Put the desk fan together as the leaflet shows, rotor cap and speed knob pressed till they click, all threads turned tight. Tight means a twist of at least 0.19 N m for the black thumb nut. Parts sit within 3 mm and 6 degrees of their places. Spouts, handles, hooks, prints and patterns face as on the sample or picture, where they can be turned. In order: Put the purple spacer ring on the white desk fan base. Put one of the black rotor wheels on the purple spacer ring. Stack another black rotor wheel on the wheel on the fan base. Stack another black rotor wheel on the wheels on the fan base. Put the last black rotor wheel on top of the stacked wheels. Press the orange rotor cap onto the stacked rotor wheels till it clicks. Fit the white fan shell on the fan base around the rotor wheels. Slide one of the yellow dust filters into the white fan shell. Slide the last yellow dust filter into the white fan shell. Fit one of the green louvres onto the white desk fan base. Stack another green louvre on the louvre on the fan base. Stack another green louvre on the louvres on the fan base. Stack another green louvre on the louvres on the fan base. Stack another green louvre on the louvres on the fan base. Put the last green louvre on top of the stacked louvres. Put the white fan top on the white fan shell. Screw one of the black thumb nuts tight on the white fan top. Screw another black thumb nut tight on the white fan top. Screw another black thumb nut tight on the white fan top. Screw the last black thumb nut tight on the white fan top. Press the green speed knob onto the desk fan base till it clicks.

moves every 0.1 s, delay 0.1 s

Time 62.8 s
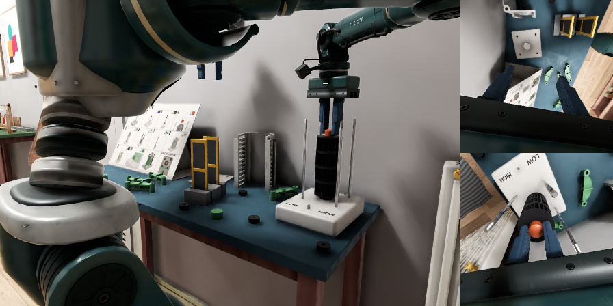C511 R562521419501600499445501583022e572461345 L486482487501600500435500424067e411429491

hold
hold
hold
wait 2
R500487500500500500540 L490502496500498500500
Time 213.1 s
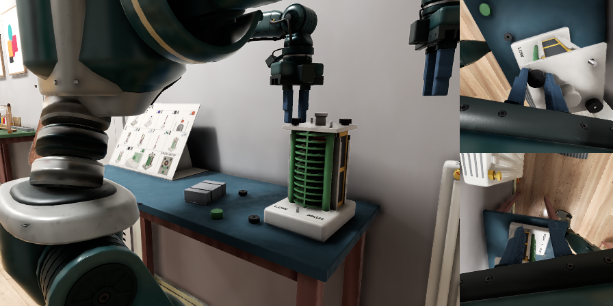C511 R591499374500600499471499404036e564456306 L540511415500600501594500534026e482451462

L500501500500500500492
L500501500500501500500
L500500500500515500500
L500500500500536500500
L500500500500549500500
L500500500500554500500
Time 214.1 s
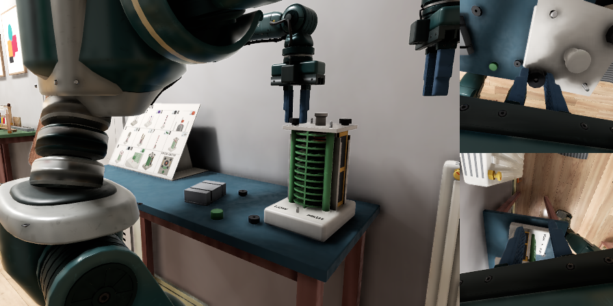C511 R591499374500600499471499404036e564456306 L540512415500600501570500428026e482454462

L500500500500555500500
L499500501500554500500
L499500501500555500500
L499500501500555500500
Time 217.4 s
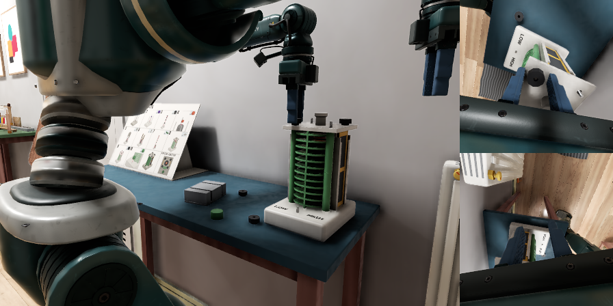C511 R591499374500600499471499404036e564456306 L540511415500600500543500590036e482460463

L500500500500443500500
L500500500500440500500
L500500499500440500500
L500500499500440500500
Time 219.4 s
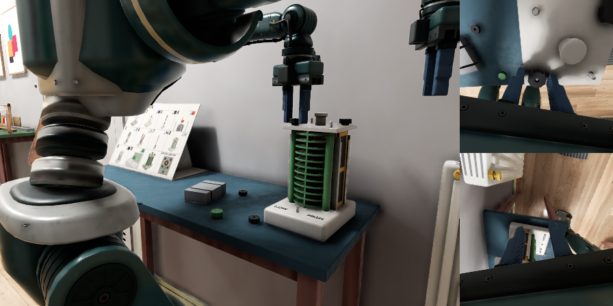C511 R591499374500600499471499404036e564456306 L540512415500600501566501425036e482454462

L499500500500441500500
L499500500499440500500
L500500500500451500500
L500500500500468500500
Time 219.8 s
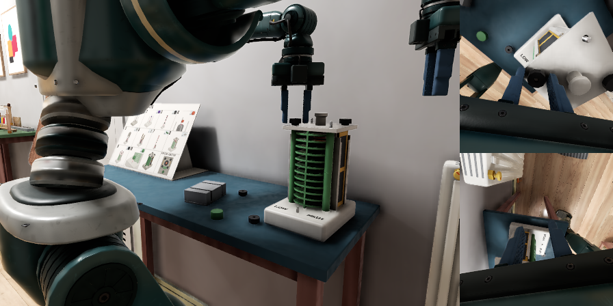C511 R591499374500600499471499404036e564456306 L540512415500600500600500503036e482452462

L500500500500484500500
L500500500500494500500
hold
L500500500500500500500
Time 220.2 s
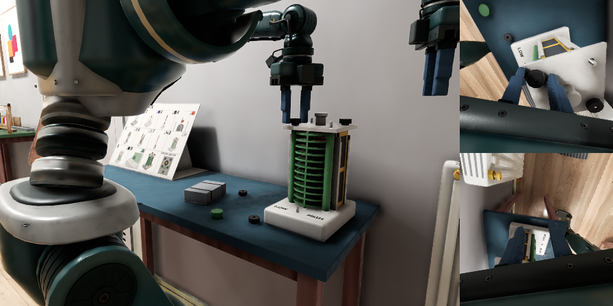C511 R591499374500600499471499404036e564456306 L540512415500600501594500534036e482451462

L500500500500500500483
hold
hold
hold
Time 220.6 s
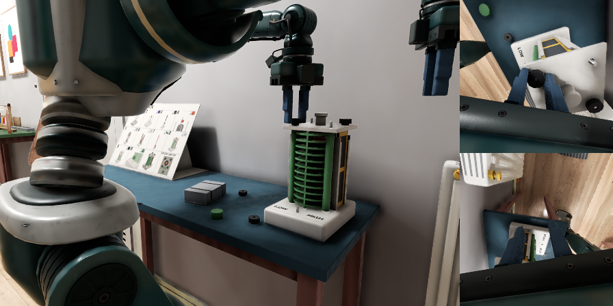C511 R591499374500600499471499404036e564456306 L540512415500600501594500534025e482451462

L500500500
hold
L500500500500500500493
L500500500500514500504
L500500500500536500500
L500500500500550500500
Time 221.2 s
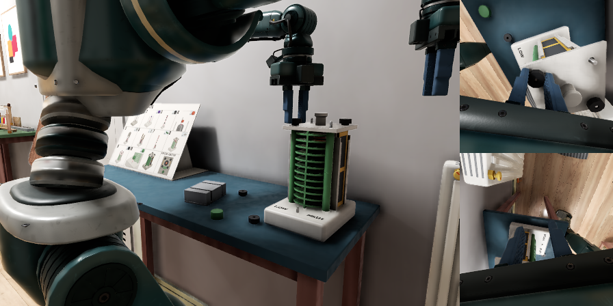C511 R591499374500600499471499404036e564456306 L540512415500600501596500527024e482451462

L500500500500553500500
L500499500500555500500
L500499500500555500500
L500499500500555500500
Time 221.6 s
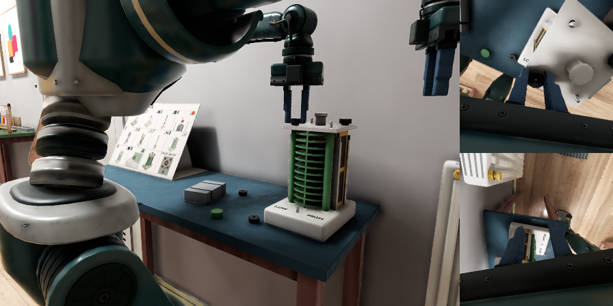C511 R591499374500600499471499404036e564456306 L540512415500600501588500453024e482453462

L500499500500554500500
L499499500500555500500
L499499500500555500500
L499499501500555500500
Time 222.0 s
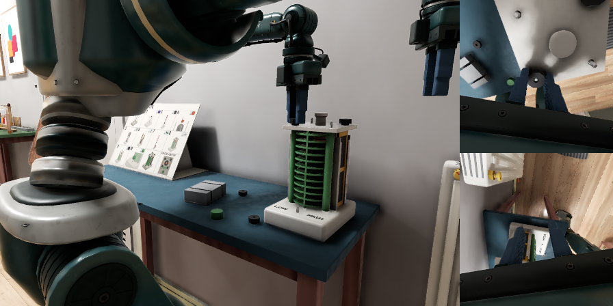C511 R591499374500600499471499404036e564456306 L540512415500600500527500404024e482455462

L499499501500555500500
L499499501500554500500
L499499501501554500500
L499499501501554500500
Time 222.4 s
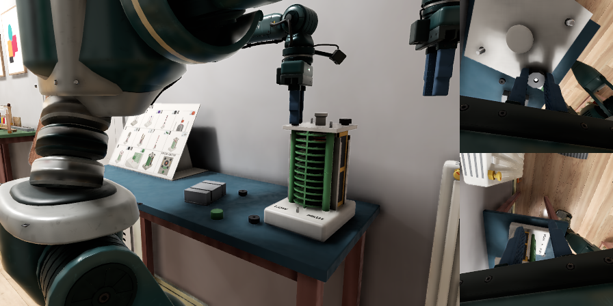C511 R591499374500600499471499404036e564456306 L540512415500600500448500414024e482457462

L500499502500555500500
L500499502501555500500
L500499502501554500500
L500499502500554500500
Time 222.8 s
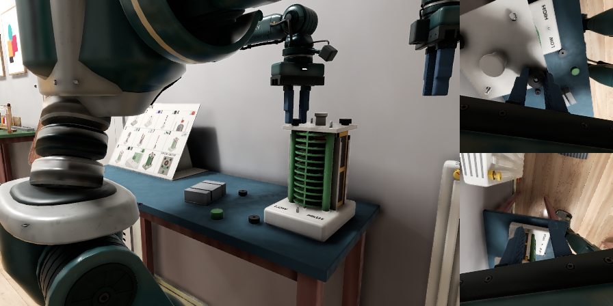C511 R591499374500600499471499404036e564456306 L540512414499600500402499479024e482458462

L500499502500554499500
L501498502500554499500
L501498502500555499500
L501498502500555499500
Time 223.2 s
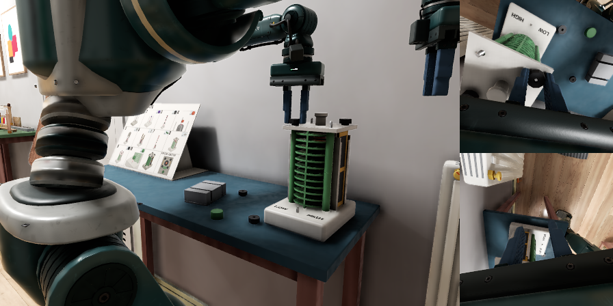C511 R591499374500600499471499404036e564456306 L539512414499600500417499555024e482459463

L501498502500554499500
L501498502500555499500
L501498501500554499500
L502498501500554499500
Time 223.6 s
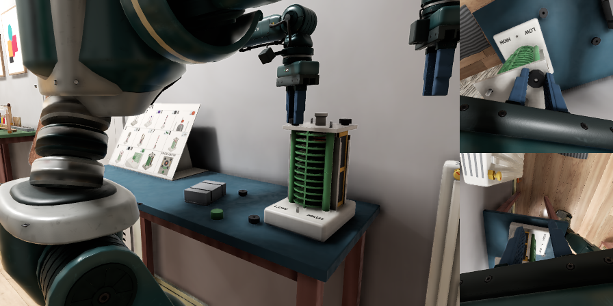C511 R591499374500600499471499404036e564456306 L539512415499600500482499598024e482460463

L502498501500554499500
L502498501500541499500
L501498500500520499500
L501498500
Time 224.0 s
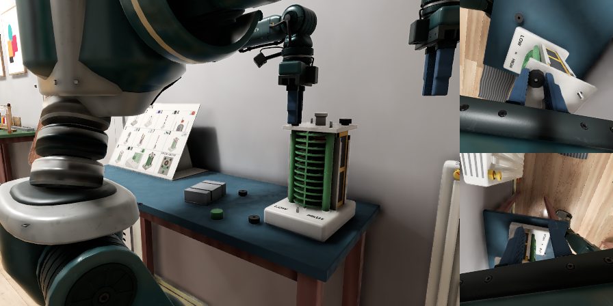C511 R591499374500600499471499404036e564456306 L539512415499600501552500585024e482460463

hold
L501498500500500499512
hold
hold
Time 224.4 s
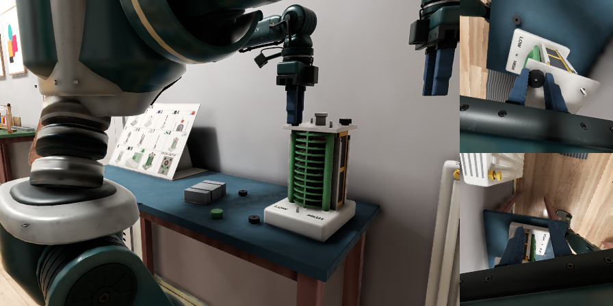C511 R591499374500600499471499404036e564456306 L539512415499600501556500583026e482460463

hold
hold
L500500500500491500500
L500500500500477500500
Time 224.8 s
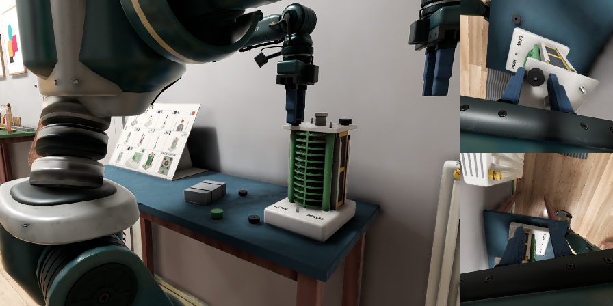C511 R591499374500600499471499404036e564456306 L540511415500600501555499583036e482460463

L500500500500462500500
L500501500499451500500
L500501500499445500500
L500500500500443500500
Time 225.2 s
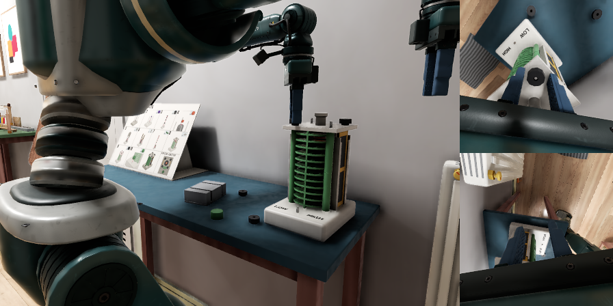C511 R591499374500600499471499404036e564456306 L540512415500600500499500600036e482460463

L500500499500442500500
L500500499499442500500
L500500500499443500500
L501500500500443500500
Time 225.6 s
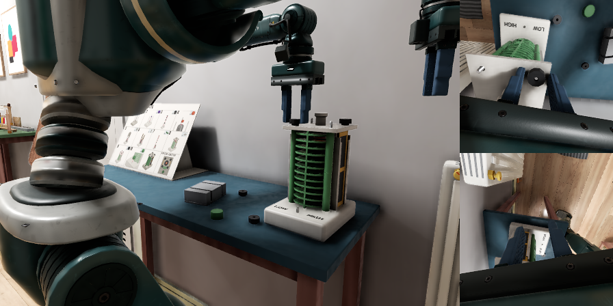C511 R591499374500600499471499404036e564456306 L540512415500600500424500566036e482459463

L501500500500442500500
L500500500500442500500
L500500501500443500500
L500500500500444500500
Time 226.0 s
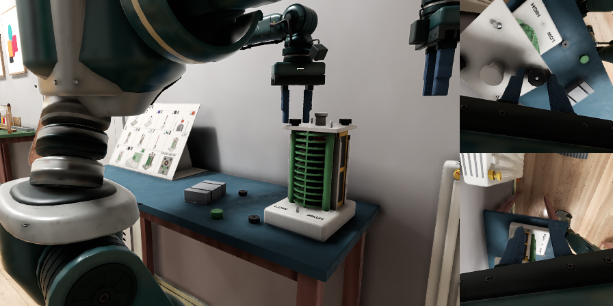C511 R591499374500600499471499404036e564456306 L540512415500600501401500487036e482458463

L500500500500442500500
L500500500500443500500
L500500500500442500500
L500500500500443499500
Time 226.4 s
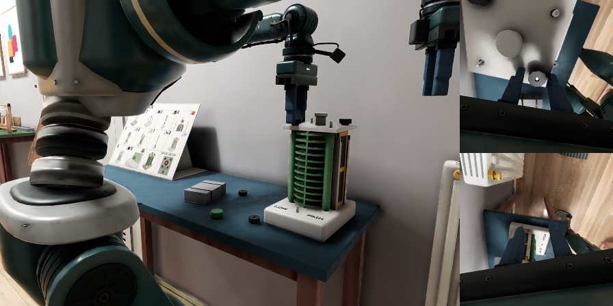C511 R591499374500600499471499404036e564456306 L540512415499600501444500417036e482457462

L500500500500443499500
L500500501500443500500
L500500501499442500500
L500500500500442500500
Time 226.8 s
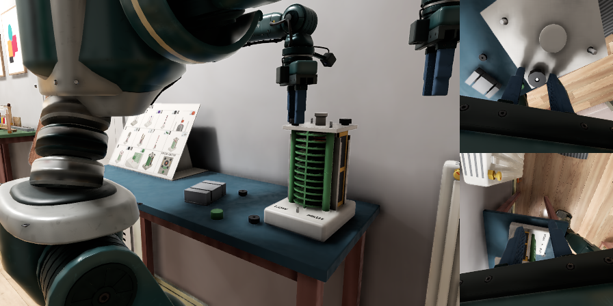C511 R591499374500600499471499404036e564456306 L540512415500600501524501403036e482455462

L499500500500442500500
L499500500500443500500
L500500500500453500500
L500500500500468500500
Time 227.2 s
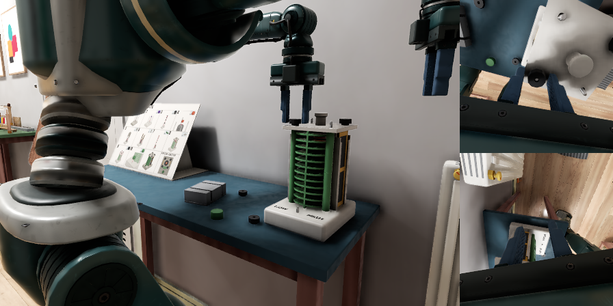C511 R591499374500600499471499404036e564456306 L540512415500600501588500452036e482453462

L500500500500483500500
hold
hold
L500500500500500500482
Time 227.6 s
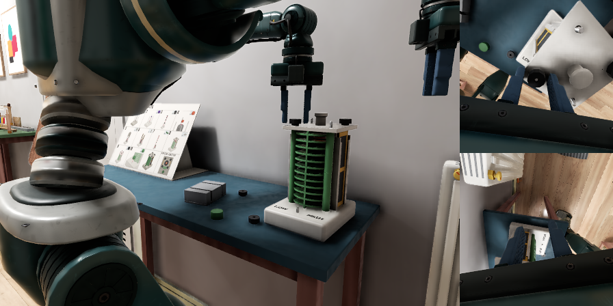C511 R591499374500600499471499404036e564456306 L540512415500600501596500473036e482452462

hold
hold
hold
hold
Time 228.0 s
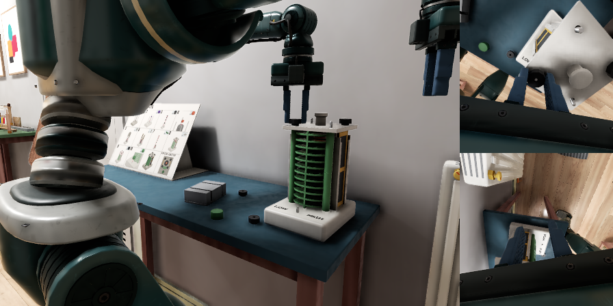C511 R591499374500600499471499404036e564456306 L540512415500600501596500473026e482452462

hold
L499500500500501500492
L500500500500514500500
L500500500500535500500
L500500500500549500500
L500500500500552500500
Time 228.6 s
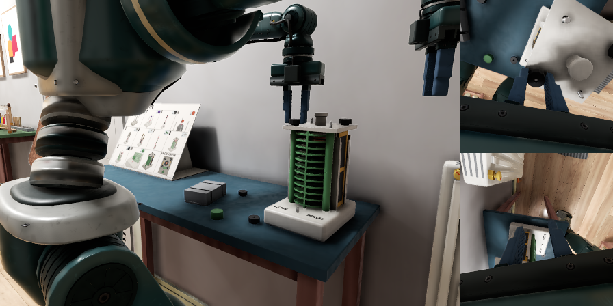C511 R591499374500600499471499404036e564456306 L540512415500600500582500443026e482453462

L499499500500552500500
L499499500500553500500
L499499500500553500500
L499499501500553500500
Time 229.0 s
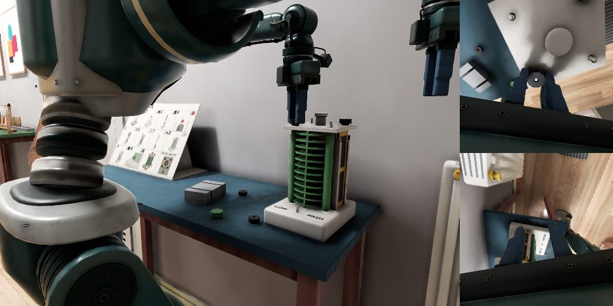C511 R591499374500600499471499404036e564456306 L540512415500600500519500402026e482455462

L499499501500553500500
L499499501501553500500
L499499501501552500500
L499499501501553500500
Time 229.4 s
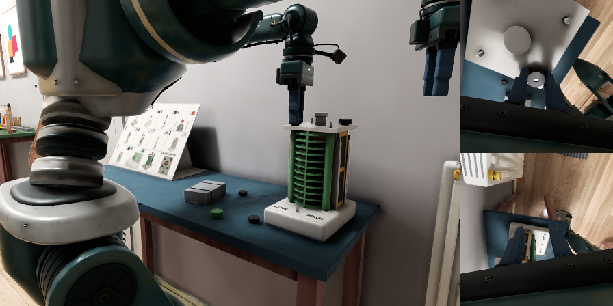C511 R591499374500600499471499404036e564456306 L540512414500600500445500417026e482457462

L500499502501553500500
L500499502501553500500
L500499502501552500500
L500499502501553499500
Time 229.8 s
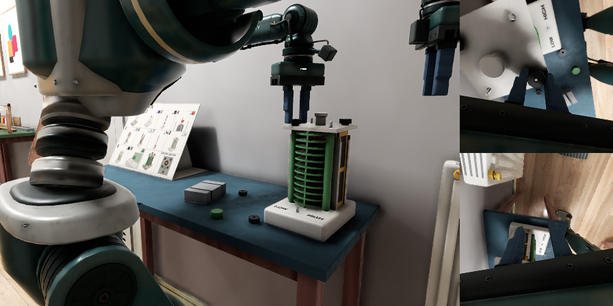C511 R591499374500600499471499404036e564456306 L540512414499600500402499480026e482458462

L500499502500553499500
L501499502500553499500
L501499502500544499500
L501499502500532499500
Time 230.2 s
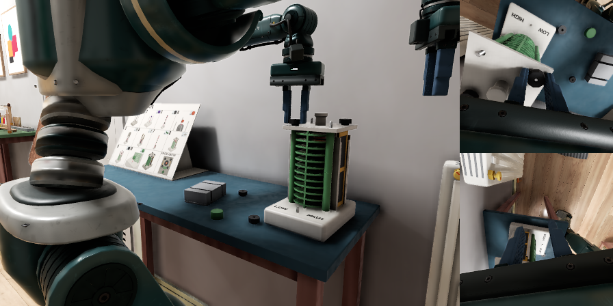C511 R591499374500600499471499404036e564456306 L539512414499600500415499553026e482459463

L501499502500521499500
L500500500500496500500
hold
hold
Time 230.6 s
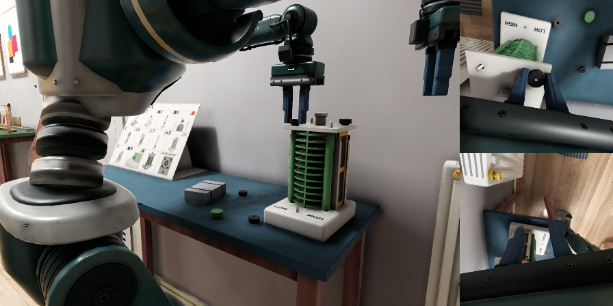C511 R591499374500600499471499404036e564456306 L539512414499600500424499565026e482459463

hold
hold
L500500500500503500500
L500500500500507500500
L500500500500506500500
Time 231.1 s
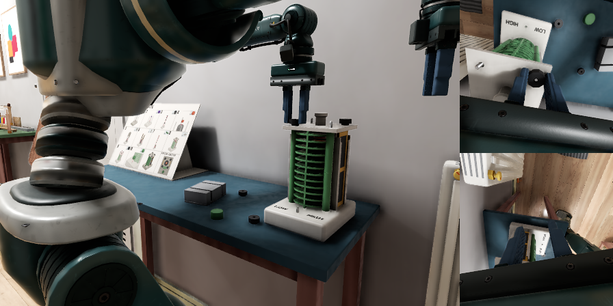C511 R591499374500600499471499404036e564456306 L539512414499600500425499566026e482459463

L500500500500503500500
hold
hold
L500500500500508500500
L500500500500514500500
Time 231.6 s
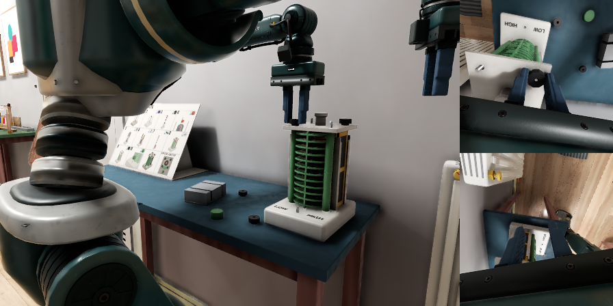C511 R591499374500600499471499404036e564456306 L539512414499600500428499569026e482459463

L500500500500510500500
L500500500500504500500
hold
hold
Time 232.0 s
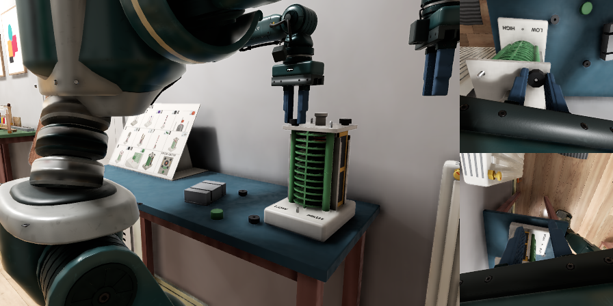C511 R591499374500600499471499404036e564456306 L539512414499600500437499577026e482459463

L500500500500506500500
L500500500500510500500
L500500500500508500500
hold
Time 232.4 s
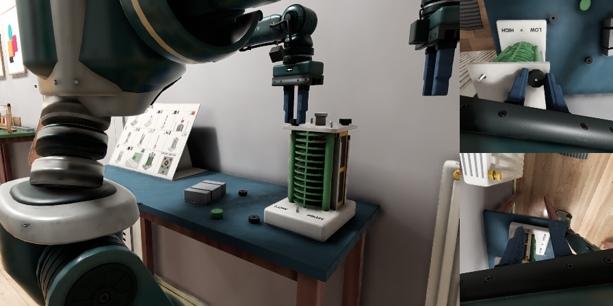C511 R591499374500600499471499404036e564456306 L539512415499600500443499582026e482459463

hold
L500500500500501500510
hold
hold
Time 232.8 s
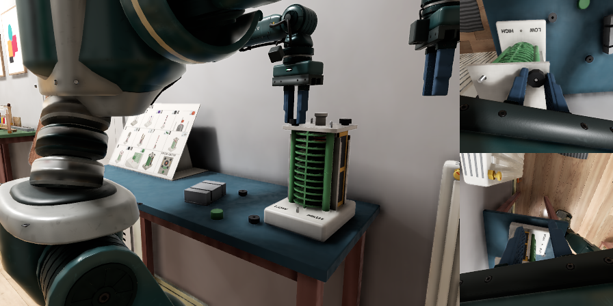C511 R591499374500600499471499404036e564456306 L539512414499600500444499583031e482459463

hold
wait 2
R487501499500500500510 L500487501500498500510
R473503498 L498476504500493500500
R457505498 L490476516500482500500
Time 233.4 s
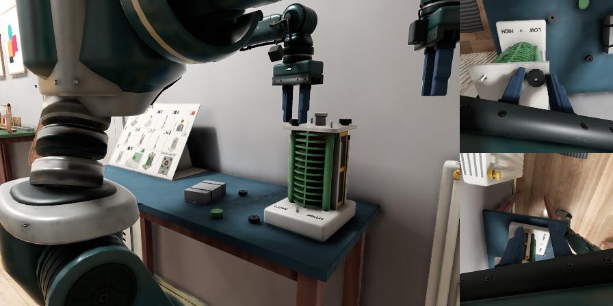C511 R589499374500600499471499404040e564457305 L539510415499600500444499583039e482458463

R445506499 L482486529500471500500
R439507502 L478504535500465500500
R438507505 L479520534500462500500
R440507509 L481528531500461501500
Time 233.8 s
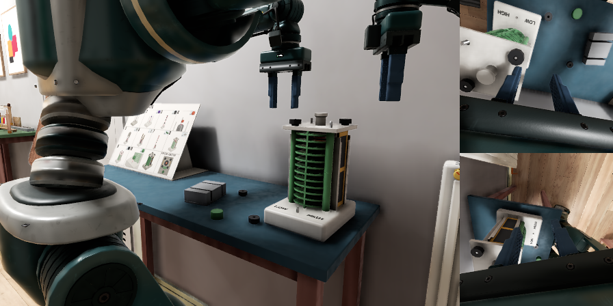C511 R568501374500600500471500404046e561458300 L533504425500600500417500556046e475455472

R440508514e510492521 L482529528500460500500
R443508522e515486535 L483530526500459500500
R446508529 L484530525500459500500
R453510536 L486530524500460500500
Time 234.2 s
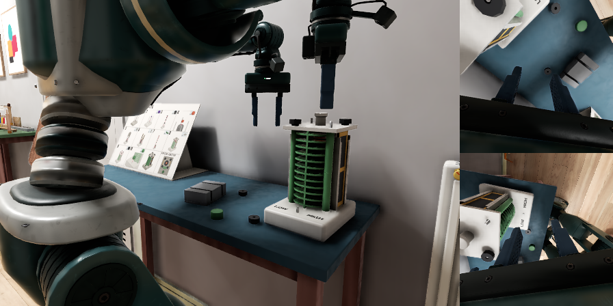C511 R543504380501600500471500404046e565455309 L525517437500600500400500500046e465461483

R459515541 L486531524500459501500
R466527541 L486533523500459501500
R472540536e503509561 L486535521500460500500
R479550528 L487538520500460500500
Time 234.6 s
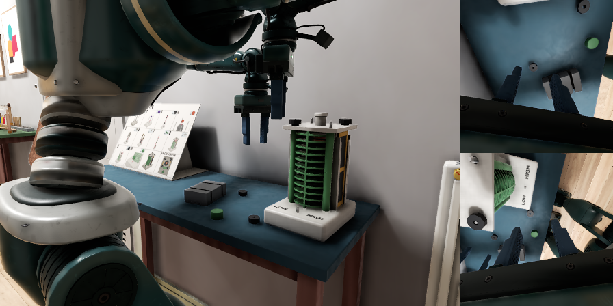C511 R525511396501600499471500404046e571452337 L519530447499600500417499444046e457468489

R485555521 L488540519500461500500
R490560514 L490545516501462500500
R493561510 L492547513501466500500
R496561506 L495538508500476500500
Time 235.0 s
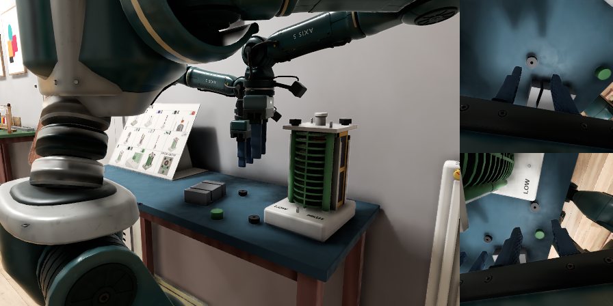C511 R518534405500600499471499404046e571463354 L513548456499600500462500407046e450477491

R497559504e496532510 L497526504500486500500
R499545502e495523508 L499512501500494500500
R500528501
R500512500
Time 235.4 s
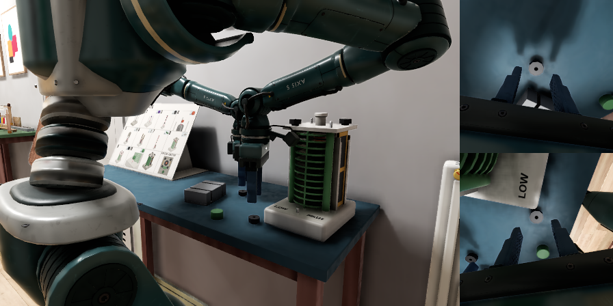C511 R516558406500600500472500404046e568476359 L511561458499600500486500401046e448484491

R500504500
hold
hold
R500510500
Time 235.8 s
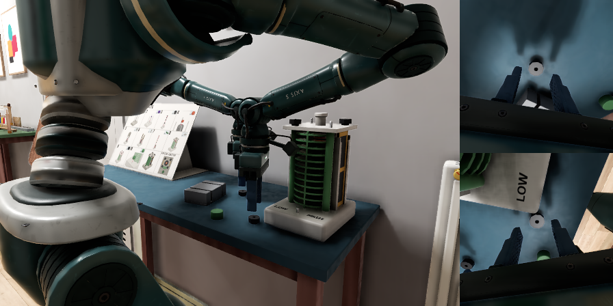C511 R516561406500600500472500404046e568478360 L511560458499600500486500401046e448484491

R499521499
R499522499
R500517500
R500509500
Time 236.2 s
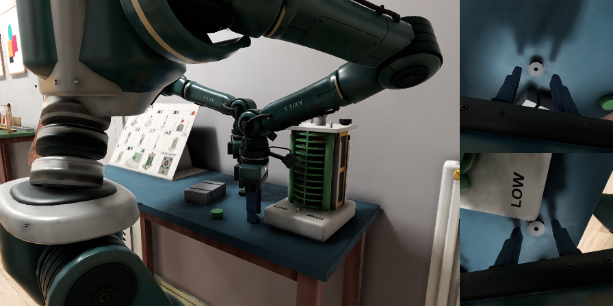C511 R516569406500600500472500404046e567482360 L511560458499600500486500401046e448484491

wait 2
R500500500500500500460
R500500500500500500460
R500500500500500500460
hold
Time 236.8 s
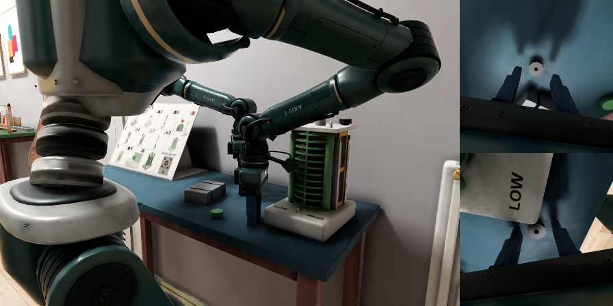C511 R516570406500600500472500404046e567484360 L511560458499600500486500401046e448484491

R500500500500500500460
R500500500500500500465
hold
hold
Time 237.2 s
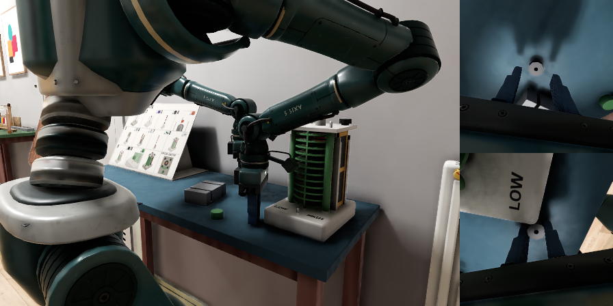C511 R516570406500600500472500404024e567484360 L511560458499600500486500401046e448484491

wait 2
R500487500500497500500
R501472500500494500500
R502456498500486500500
R503446495499478500500
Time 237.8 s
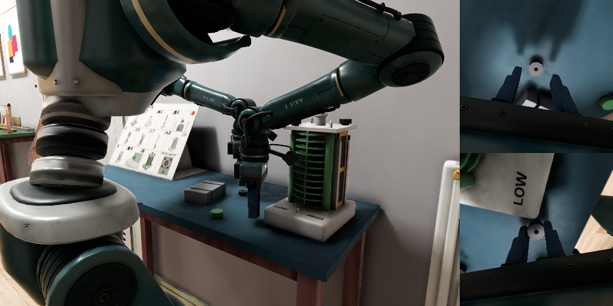C511 R516564406500600500476500403024e568480360 L511560458499600500486500401046e448484491

R506443491499472500500e507457487
R509446486499468500500e506457478 Le500500500
R512450479500466500500
R516455474500465500500
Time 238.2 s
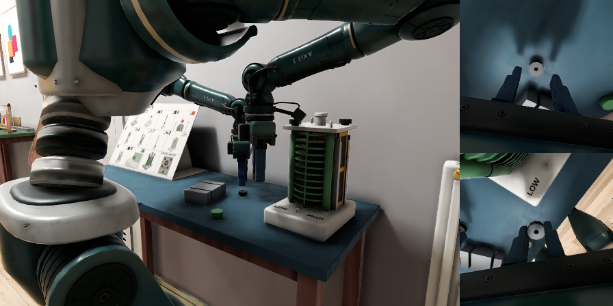C511 R519541403500600500514500401024e571463354 L511560458499600500486500401046e448484491

R520462470499465500500
R525466469499464500500
R530467475499464500500
R535466486499464500500
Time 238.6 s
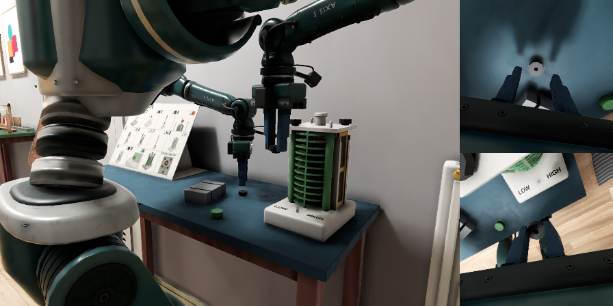C511 R527524391500600500562500421024e571454332 L511560458499600500486500401046e448484491

R538466502499465500500e494490476
R541467515500466500500e496487495
R542473525500469499500
R541482529500473499500
